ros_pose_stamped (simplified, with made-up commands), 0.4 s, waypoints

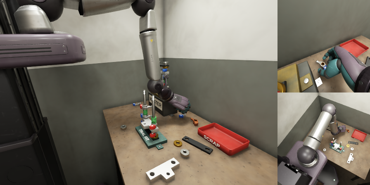R 611 14 50, 39 38 -84, 70 -72 0, 23, tips 15 20 124, 15 73 125, 7 44 74, -10 40 66, -22 39 59. Base. Camera 165 -512 372, 33 89 -30, 93 -36 -6
pose: {position: {x: 0.6112, y: 0.0140, z: 0.0502}, orientation: {x: -0.888, y: -0.361, z: -0.263, w: 0.105}}
gripper: {position: 0.0230}
thumb: {thumb_x: 0.0153, thumb_y: 0.0203, thumb_z: 0.1241}
index: {index_x: 0.0151, index_y: 0.0730, index_z: 0.1251}
middle: {middle_x: 0.0066, middle_y: 0.0436, middle_z: 0.0740}
ring: {ring_x: -0.0101, ring_y: 0.0401, ring_z: 0.0659}
little: {little_x: -0.0217, little_y: 0.0395, little_z: 0.0592}
base: {forward: 0.0000, left: 0.0000, turn_left: 0.000}

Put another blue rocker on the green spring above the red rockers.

pose: {position: {x: 0.6182, y: 0.0074, z: 0.0172}, orientation: {x: -0.887, y: -0.365, z: -0.262, w: 0.106}}
gripper: {position: 0.0225}
thumb: {thumb_x: 0.0152, thumb_y: 0.0203, thumb_z: 0.1241}
index: {index_x: 0.0150, index_y: 0.0729, index_z: 0.1251}
middle: {middle_x: 0.0066, middle_y: 0.0437, middle_z: 0.0742}
ring: {ring_x: -0.0101, ring_y: 0.0401, ring_z: 0.0664}
little: {little_x: -0.0214, little_y: 0.0394, little_z: 0.0584}
